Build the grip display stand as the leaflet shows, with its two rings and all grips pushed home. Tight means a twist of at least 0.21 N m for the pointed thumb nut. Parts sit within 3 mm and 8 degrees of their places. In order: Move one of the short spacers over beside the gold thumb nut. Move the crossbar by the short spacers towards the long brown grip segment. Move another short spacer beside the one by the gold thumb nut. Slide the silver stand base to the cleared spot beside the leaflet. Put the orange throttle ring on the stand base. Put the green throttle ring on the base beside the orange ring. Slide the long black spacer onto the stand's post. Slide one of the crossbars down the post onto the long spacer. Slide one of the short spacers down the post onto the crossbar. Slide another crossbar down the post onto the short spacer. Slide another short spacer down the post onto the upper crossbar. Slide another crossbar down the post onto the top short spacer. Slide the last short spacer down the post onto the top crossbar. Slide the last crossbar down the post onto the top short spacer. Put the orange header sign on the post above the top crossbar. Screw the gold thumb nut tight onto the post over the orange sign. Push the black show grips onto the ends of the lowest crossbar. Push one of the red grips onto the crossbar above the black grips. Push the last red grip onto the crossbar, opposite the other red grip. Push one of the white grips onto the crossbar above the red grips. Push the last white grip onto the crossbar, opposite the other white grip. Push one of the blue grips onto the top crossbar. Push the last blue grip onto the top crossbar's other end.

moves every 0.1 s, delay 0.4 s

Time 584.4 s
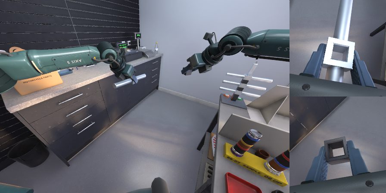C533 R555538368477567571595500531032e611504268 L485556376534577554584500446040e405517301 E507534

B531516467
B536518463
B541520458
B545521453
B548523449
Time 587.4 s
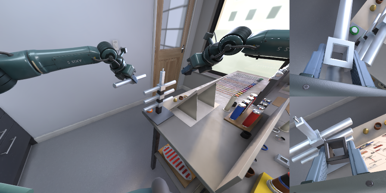C533 R555538368477567570595500531032e611504268 L485556376534577554584500446040e405517298 E507534

B510505489
hold
hold
hold
hold
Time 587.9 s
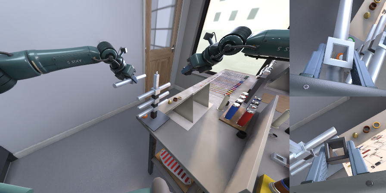C533 R555538368477567570595500531032e611504268 L485556376534577554584500446040e406517300 E507534

hold
hold
E488500
E462500
E430500
E407500
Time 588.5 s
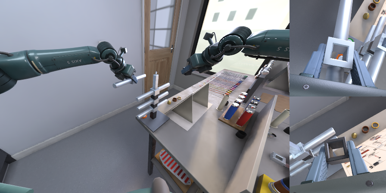C533 R555538368477567571595500531032e611504268 L485556376534577554584500446040e406517302 E507534

E401500
E417500
E448500
hold
hold
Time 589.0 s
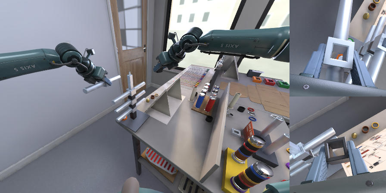C533 R511538378457567561582500557032e594504299 L441556365517577562596500473040e387517270 E490534

hold
hold
hold
hold
R492497492500494500500
